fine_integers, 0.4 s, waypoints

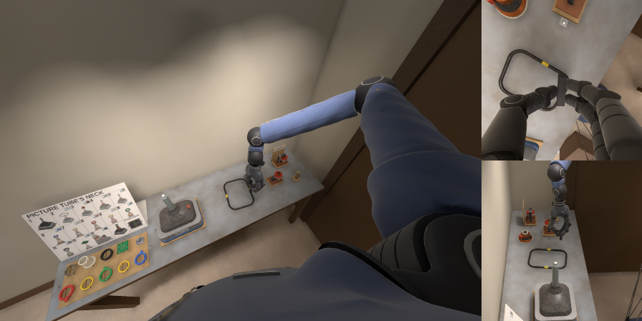R 617 -239 149, -3 -1 -100, -87 -49 3, 10, tips 0 -17 176, 15 16 178, -15 16 178. Base. Camera 133 -28 971, 64 -18 -75, -27 -96 0
61703,-23918,14883,26966,-15732,-317,1041,0,-1719,17570,1517,1577,17788,-1517,1567,17763,0,0,0

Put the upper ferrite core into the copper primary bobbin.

67904,-37875,14826,24694,-18919,-384,0,0,-173,16876,1517,332,17334,-1517,363,17264,-1,4,1
